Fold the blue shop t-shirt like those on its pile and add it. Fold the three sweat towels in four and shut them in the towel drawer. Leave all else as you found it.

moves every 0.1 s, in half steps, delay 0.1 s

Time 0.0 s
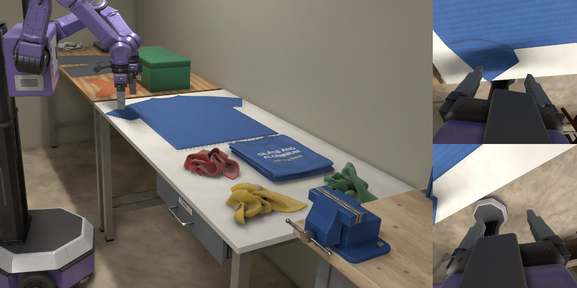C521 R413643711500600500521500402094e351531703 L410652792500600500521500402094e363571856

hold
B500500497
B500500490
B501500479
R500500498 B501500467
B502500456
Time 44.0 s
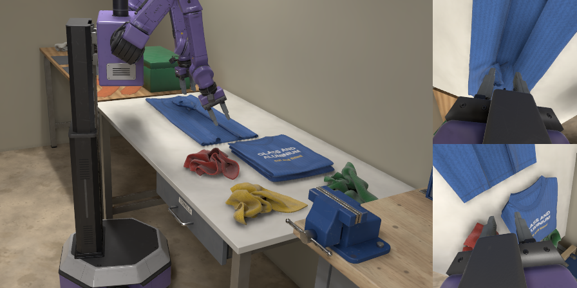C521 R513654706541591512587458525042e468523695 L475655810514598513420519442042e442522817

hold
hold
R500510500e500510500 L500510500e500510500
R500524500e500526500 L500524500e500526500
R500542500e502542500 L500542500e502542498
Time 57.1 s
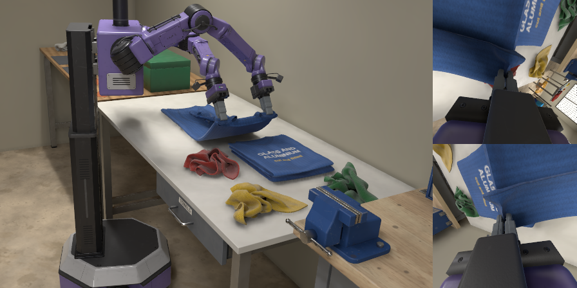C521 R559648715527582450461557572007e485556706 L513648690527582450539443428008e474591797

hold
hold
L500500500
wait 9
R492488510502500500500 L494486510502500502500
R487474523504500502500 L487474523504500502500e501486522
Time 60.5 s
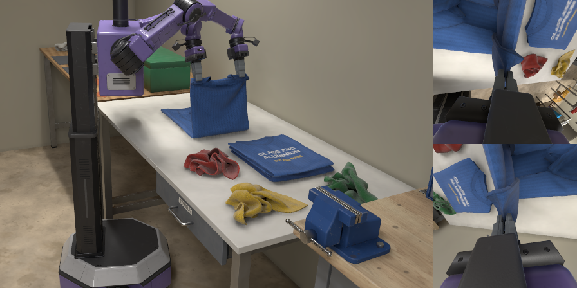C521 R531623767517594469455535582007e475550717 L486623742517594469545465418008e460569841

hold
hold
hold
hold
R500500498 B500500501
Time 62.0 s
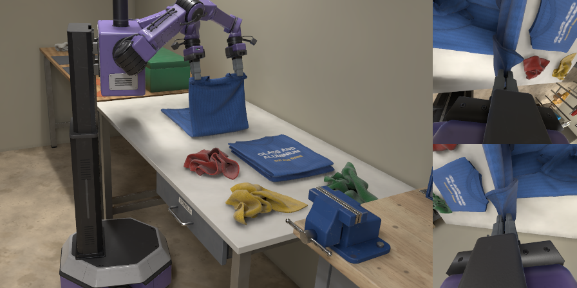C521 R530623771517594470453534581007e477548719 L485623745517594470547466418008e456569843

R506500468500506500500 L501500478500506500500 B500500517
R506500466500508500500 L501500478500506500500 B500500518
R506500464500508500500 L501500476500508500500 B500500519
R506500462500508500500 L501500474500508500500 B500500520
R508500458500508500500 L501500472500510500500e517508477 B500500521
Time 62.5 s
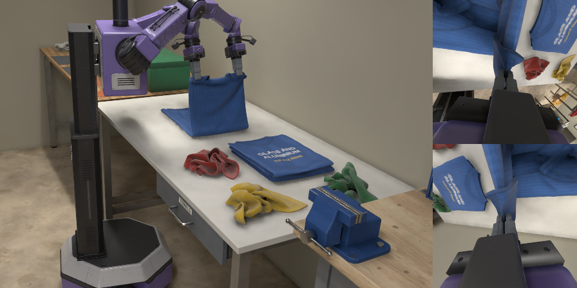C521 R530623772518594470452534581007e479546720 L485623746517594471548466419008e451568843

R508500456500510500500 L501500470500510500500e517508477 B500500522
R510498453500510500500 L500500468500510500500e517508477 B500500523
R510500451500510502500 L500498466500510500500e517504473 B500500524
R511498447500510500500 L500498466500510500500 B500500524
R511498445500512500500 L500500464500512500500 B500500524
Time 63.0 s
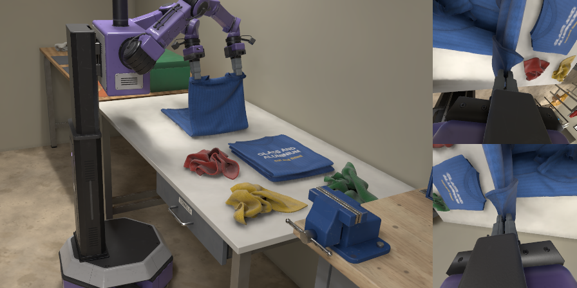C521 R529623774518594471451534580007e482543721 L485623747518594471549466420008e447570842

R511498443500512500500 L500500464500512500500 B500500525
R511500443500512500500 L500500462500512500500 B500500526
R511500443500512500500 L502500462500512500500 B500500526
R511500443500512500500 L502500462500512500500e521510471 B500500526
R511500441500514500500 L502500460498512500500 B500500526
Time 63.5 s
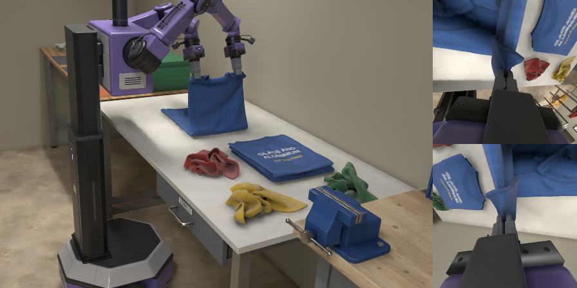C521 R529623775518594471451534580007e485539721 L485623748517594471549467420008e441570840

R511500441500514502500 L500500460498512500500 B500500526
R513500439500514502500 L502498460500514498500 B500500525
R513498439500512500500 L500498460500514498500 B500500525
R513500439500512500500 L502498460500514500500 B500500525
R511500441500512500500 L500500460500512500500e519508471 B500500525
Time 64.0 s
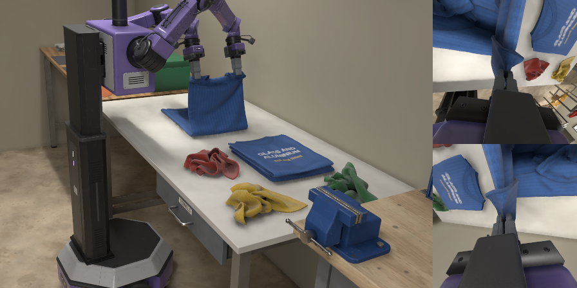C521 R529623774518594471451534580007e487536721 L485623748518594471549466420008e437571838

R511500443498512500500 L500500462500512500500e519510471 B500500525
R511500443498512500500 L500500462500512500500 B500500524
R511498443498512500500 L502500464500512500500 B501500523
R511500443500512500500 L502500462500512500500 B501500522
R511498445500512500500 L502500462500512500500 B500500522
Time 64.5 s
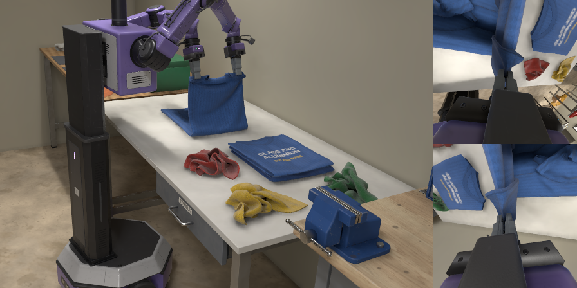C521 R529623774518594471451534580007e489534721 L485623748517594471549466420008e433572835

R511500445500512500500 L500500464500510500500 B499500521
R510498449500512500500 L500498466500510500500 B500500520
R510500449500510500500 L500498468500510498500e515510477 B500500518
R510500453500510500500 L500500468498510500500 B500500517
R510500455500510500500 L501502470498510500500 B500500516
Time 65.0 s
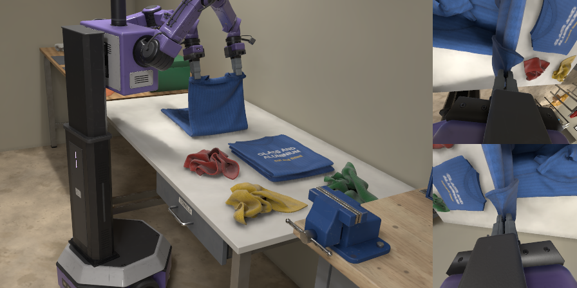C521 R529623773518594471452534581007e491532721 L485623747517594471548466419008e429573832

R508500458500508500500 L501500472500510500500 B500500515
R506500462500508500500 L501500474500508500500 B500500514
R506500464500508500500 L501498476500508500500 B500500512
R506498468500508500500 L499500478500506500500 B500500511
R507500470 L501500480500506500500 B500500509
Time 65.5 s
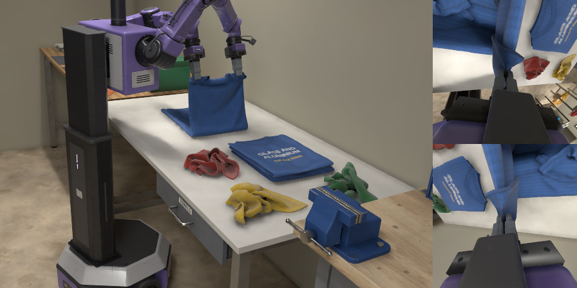C521 R530623771517594471453534581007e492531720 L485623745517594471547466419008e427574830

R507500474500506500500 L499500482500506500500 B500500508
R505500476 L499498484 B500500506
R503500480500504500500 L499498486500504500500 B500500505
R501498484500504500500 L499498488500504500500 B500500503
R501498486 L502500492
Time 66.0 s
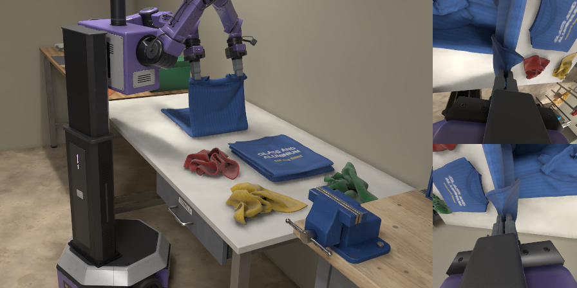C521 R530623769517594471454534582007e492530718 L485623744516594470547466418008e427574828

R502500490 L500500494
R502500492500502500500 L500500494500502500500
R500500494
hold
hold
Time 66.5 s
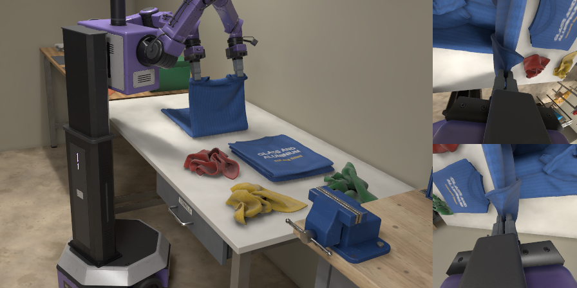C521 R531623768517594470455534583007e492530717 L485623743516594470545466417008e427574827

hold
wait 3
R493500516 L493500516
R486500533 L484500533498500498500
R475502555498500500500 L475502553496500498500
R469506570498500498500 L467506570496500498500e461514570
